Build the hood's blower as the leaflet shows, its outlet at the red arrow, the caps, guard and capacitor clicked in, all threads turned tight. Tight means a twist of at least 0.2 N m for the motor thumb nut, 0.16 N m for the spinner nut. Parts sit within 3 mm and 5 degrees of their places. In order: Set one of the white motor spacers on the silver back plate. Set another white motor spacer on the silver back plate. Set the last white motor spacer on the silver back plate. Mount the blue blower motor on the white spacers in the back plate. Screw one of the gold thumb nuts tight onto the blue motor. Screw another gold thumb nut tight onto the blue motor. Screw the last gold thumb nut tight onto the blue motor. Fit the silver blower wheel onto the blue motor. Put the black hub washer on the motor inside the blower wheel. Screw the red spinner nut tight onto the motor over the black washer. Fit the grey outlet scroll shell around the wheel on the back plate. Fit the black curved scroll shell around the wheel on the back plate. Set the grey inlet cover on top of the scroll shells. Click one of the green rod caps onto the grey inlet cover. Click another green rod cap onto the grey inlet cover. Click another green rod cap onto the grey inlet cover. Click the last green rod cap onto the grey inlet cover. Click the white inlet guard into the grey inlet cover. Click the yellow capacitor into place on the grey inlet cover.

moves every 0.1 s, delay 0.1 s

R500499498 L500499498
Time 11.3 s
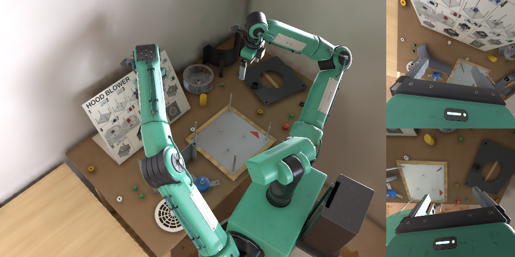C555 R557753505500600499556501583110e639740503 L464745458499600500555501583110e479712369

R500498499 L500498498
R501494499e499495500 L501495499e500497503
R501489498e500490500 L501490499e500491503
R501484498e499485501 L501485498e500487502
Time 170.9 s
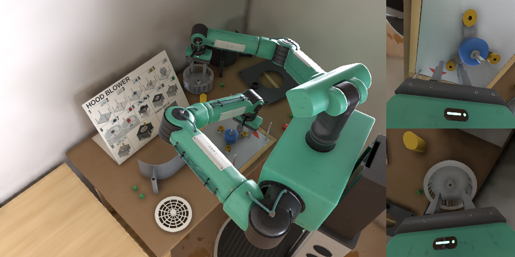C555 R508802548500600500402500522049e598755529 L555808465499600500420499561034e487719411

R500518498500495500500 L494460498500492500500
R500518498 L484461494500480500500
R500518498 L475466492500468500500e482477480
R500518498 L470475490500462500500e481480478
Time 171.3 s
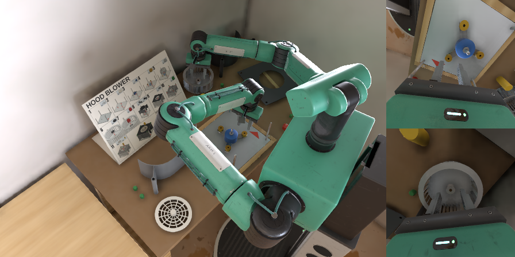C555 R508809548501600500401501514049e598757528 L551793465499600500412499548034e483712408

R500516498500500500460 L469483490500460500500e481487478
R500509499501500500460 L470488490500459500500e483489479
R501502499501500500460 L469491491500459500500e485491480
R501499499500500500475 L469493490499459500500e486492480
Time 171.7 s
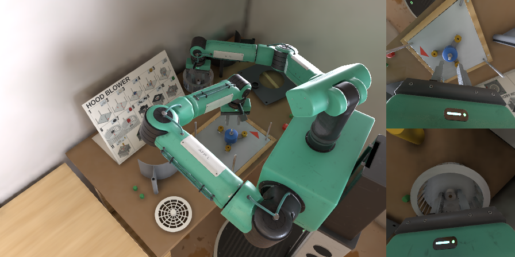C555 R508816548501600500401501514025e598760527 L536785461499600501402499482034e473703395

L469494490499459500500e486492479
L469495490500459500500e487490478
L469494490500459501500
L469494490500459501500
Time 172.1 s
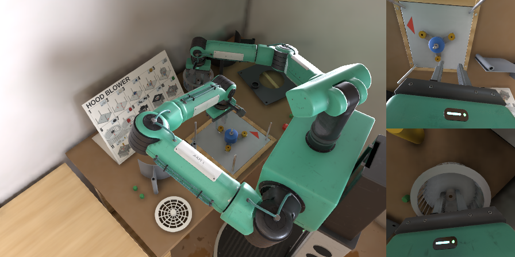C555 R508816548501600500401501514025e598760527 L524783457500600500426500433034e469700388

L469495490500459500500e490494480
L469494490500459500500e491492480
L469494491500459500500e492492480
L469495490500460500500e493493481
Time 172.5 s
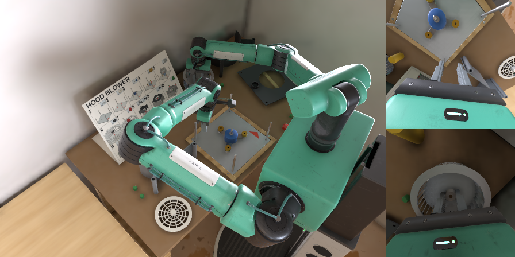C555 R508816548501600500401501514025e598760527 L510780454499600500480500402034e464696379

L469496490500460500500e494494482
L469498490499459500500e494495483
L470500491499460500500e495497486
L476504492500467501500e496500490
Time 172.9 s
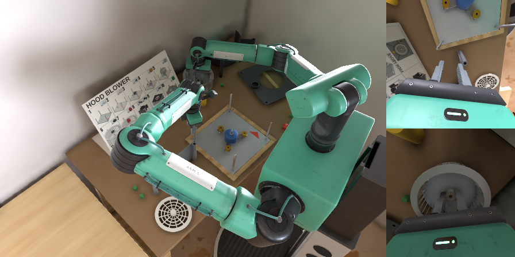C555 R508816548501600500401501514025e598760527 L496779450500600500541500409034e461692370

L483508493500476501500e497503494
L491506496500488500500e498503498
L497502498
L500500499500500500500
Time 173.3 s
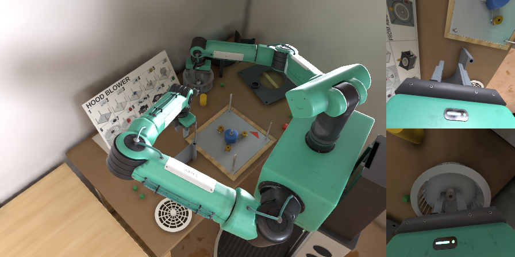C555 R508816548501600500401501514025e598760527 L488781448499600500571500430034e459692366

hold
R501497499
R501487499
R500474498
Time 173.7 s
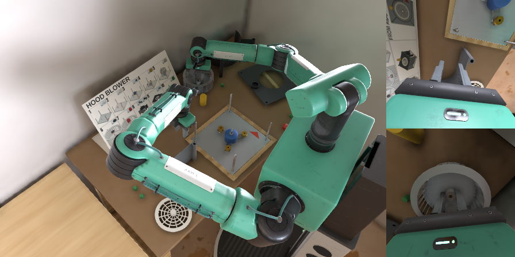C555 R508816548501600500401501514025e598760527 L488782448499600500571500430034e459692367

R500460498
R501450498
R503447494
R505449488
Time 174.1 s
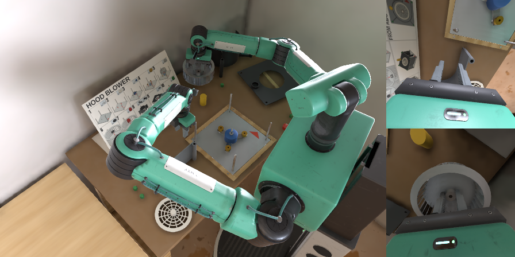C555 R508798547501600500401501514025e598754529 L488782448499600500571500430034e459692366

R509455477
R513462467e508484506
R517474459e512485506
R519485454e513487505
